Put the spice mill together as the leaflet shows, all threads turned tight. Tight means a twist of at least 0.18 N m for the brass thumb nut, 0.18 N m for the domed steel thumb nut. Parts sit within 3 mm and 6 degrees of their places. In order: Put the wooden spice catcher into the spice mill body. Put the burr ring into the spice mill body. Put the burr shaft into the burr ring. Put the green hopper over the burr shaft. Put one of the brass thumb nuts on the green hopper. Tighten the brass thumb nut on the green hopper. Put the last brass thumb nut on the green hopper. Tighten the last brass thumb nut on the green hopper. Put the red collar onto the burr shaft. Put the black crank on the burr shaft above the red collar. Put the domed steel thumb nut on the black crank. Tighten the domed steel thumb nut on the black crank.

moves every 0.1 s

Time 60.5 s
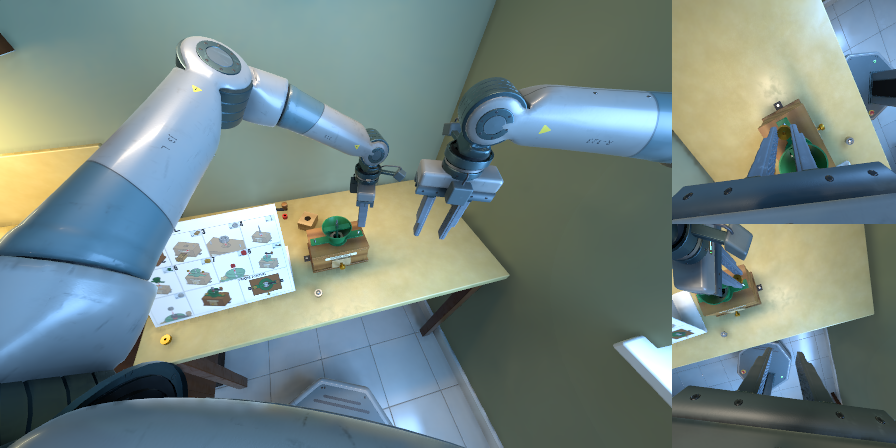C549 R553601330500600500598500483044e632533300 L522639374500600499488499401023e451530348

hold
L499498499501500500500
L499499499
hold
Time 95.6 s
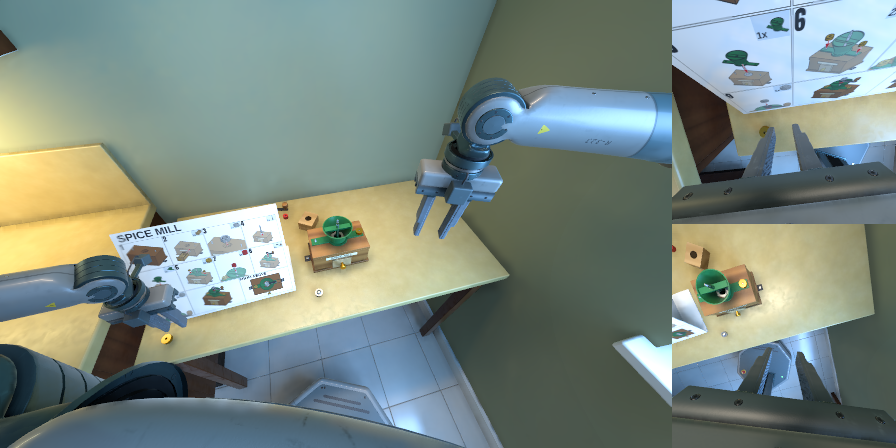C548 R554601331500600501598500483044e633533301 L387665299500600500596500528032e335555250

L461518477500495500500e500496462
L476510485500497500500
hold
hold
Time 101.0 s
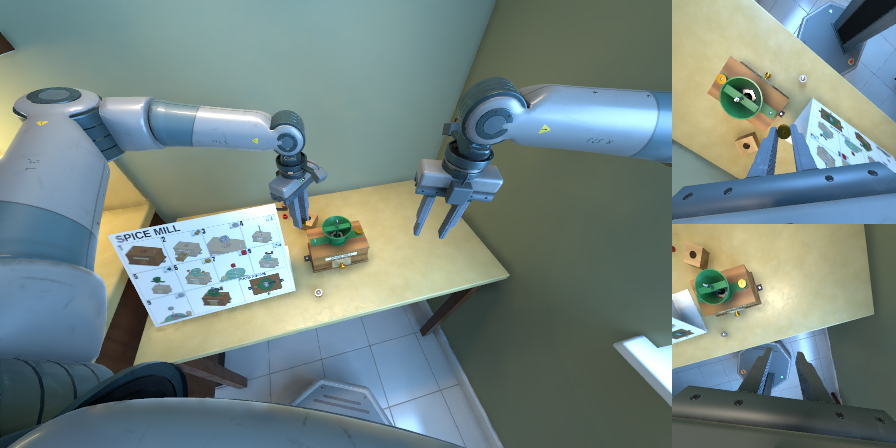C549 R553600331500600501598500483044e632533300 L477625360499600499455499411023e395544340

L524547516501470499500
L514538509501482500500
L505524503
hold
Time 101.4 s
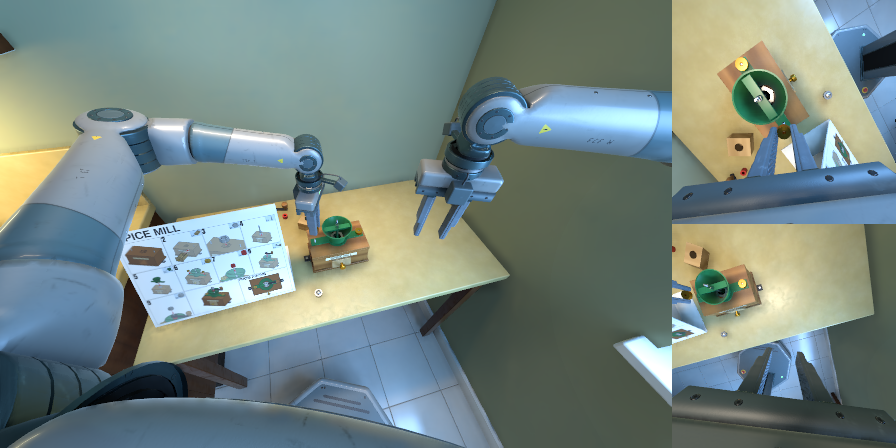C549 R553600330500600500598500483044e633533300 L484639365500600500482499402023e403552344

hold
hold
hold
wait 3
L499499499
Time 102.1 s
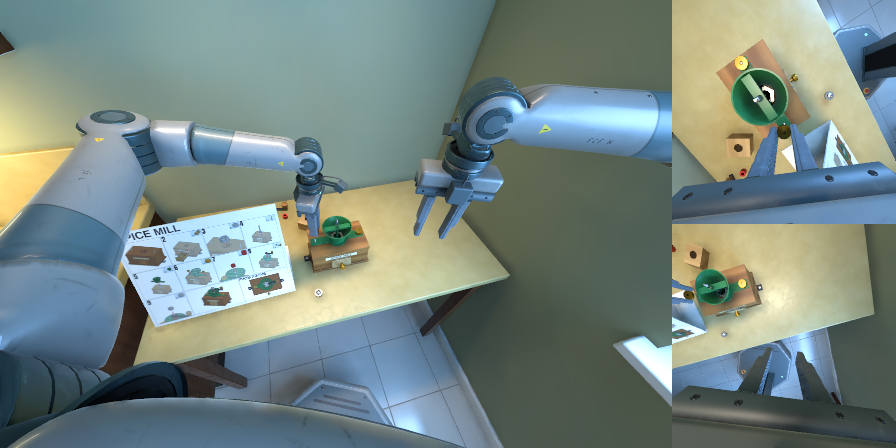C549 R553600330500600500598500483044e633533300 L483640365500600500482500402023e403553344

hold
L499499499
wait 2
L497503499
L495507499e497501499
L496515499
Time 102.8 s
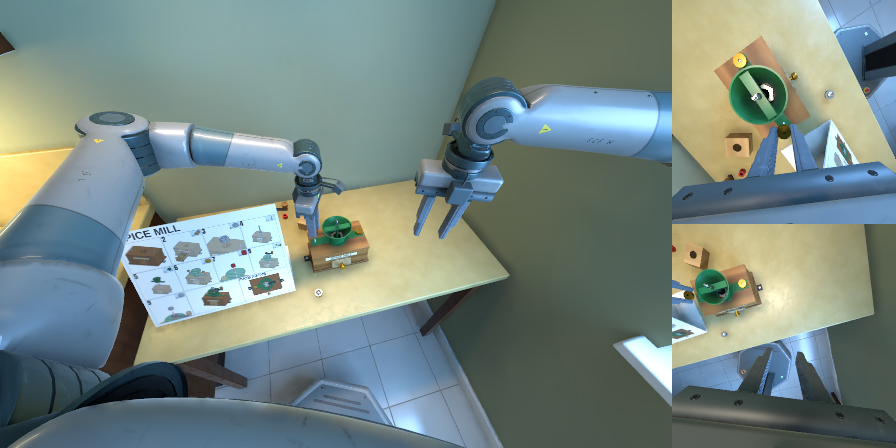C549 R553600330500600501598500483044e633533300 L482641365500600500482500402023e403553344

L499520500
L501522500
L501520500
L500515499
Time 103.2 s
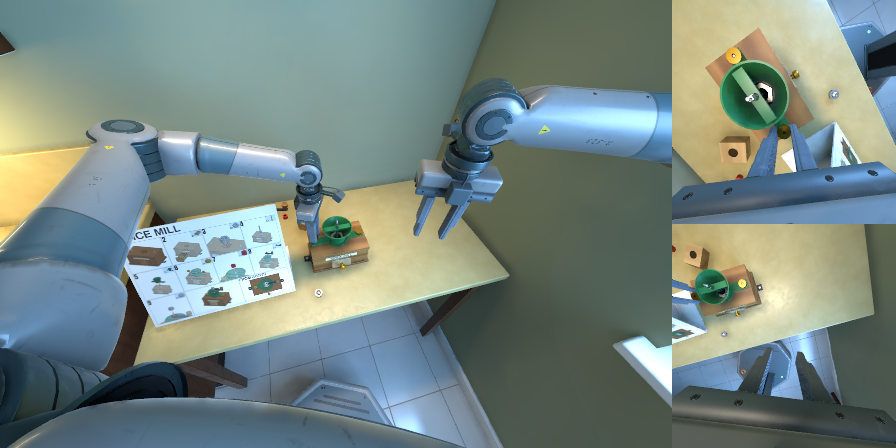C549 R553601330500600500598500483044e633533300 L482649365500600500482500402023e404557344

L500511499
hold
hold
hold
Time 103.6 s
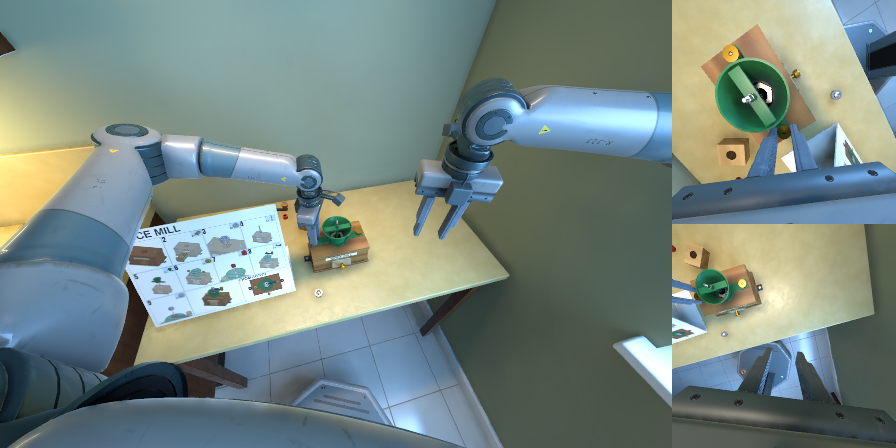C549 R553601330500600501598500483044e633533300 L483651365500600500482500402023e404559344

L500500499501522498500
L500500499502545496500
L500500499503564495500e492497497
L500500499504569495500
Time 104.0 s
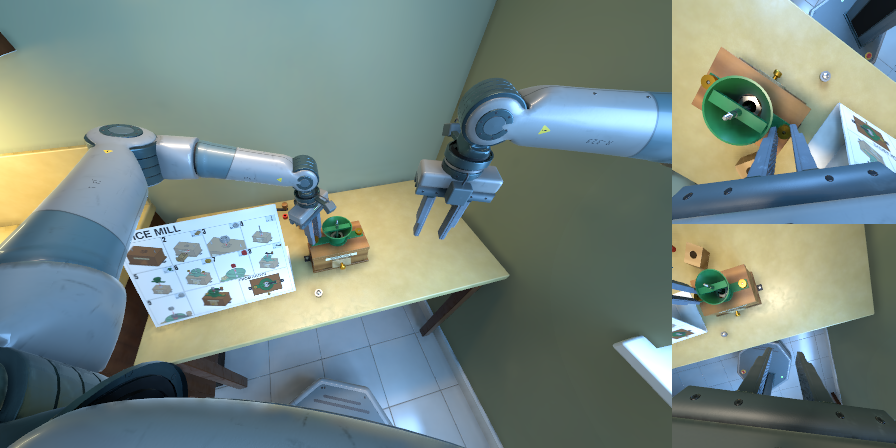C549 R553601330500600500598500483044e633533300 L483651365504600501437503423023e402559343

L499500499506570496500
L500499499507570496500
L499499499507570497500e493497497
L499499499506570499500
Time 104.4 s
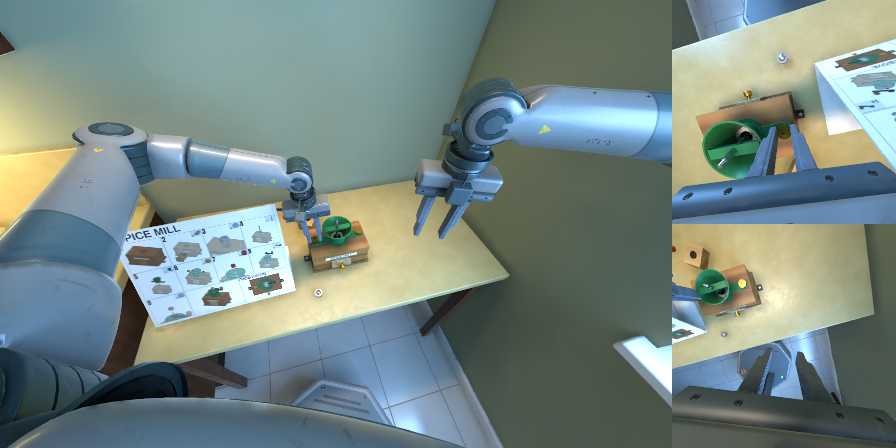C549 R553601331500600501598500483044e633533300 L483651365509600502401509494024e399557342

L500499499506570500500
L500499499507570501500e504494502
L500499499507570501500
L500499499507569501500
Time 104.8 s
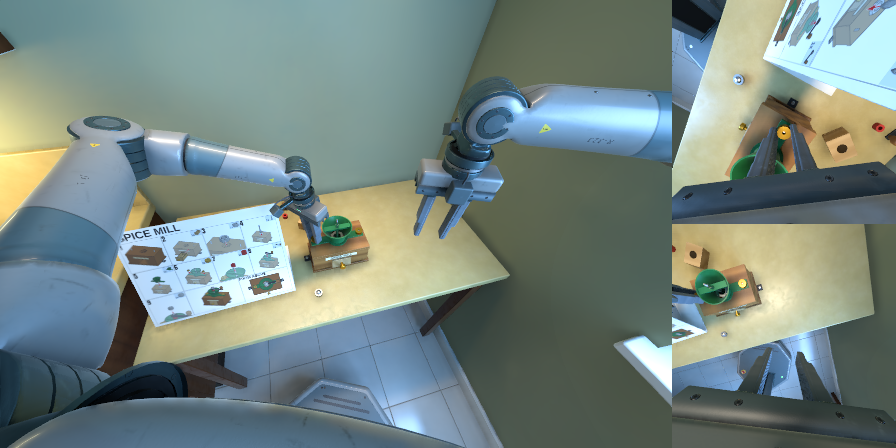C549 R553600330500600501598500483044e633533300 L483650365510600502428505569023e399555342

L500499499507569502500e504495502
L500499499507569502500
L500499499507570502500
L500499499507570502500e504494502
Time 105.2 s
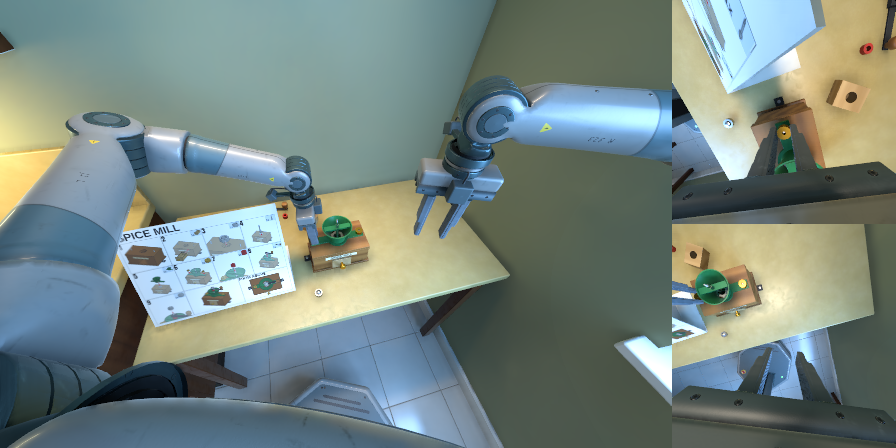C549 R553600330500600500598500483044e633533300 L483651365509600502501498600023e399553342

L500499499507570502500
L500499499508570502500
L500499499508570501500
L500499499507570501500e503494501
